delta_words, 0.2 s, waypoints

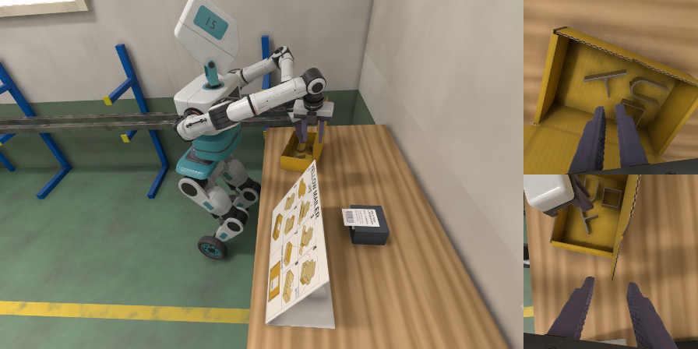R 157 584 873, 8 97 24, 95 0 -30, 46. L 135 705 1055, 24 97 3, -15 1 99, 15. Base. Camera 820, -4 65 76, 100 7 0

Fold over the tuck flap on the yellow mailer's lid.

R right 1 down 5 cw 3 L left 1 up 57 away 15 cw 5 close 15 B500500500
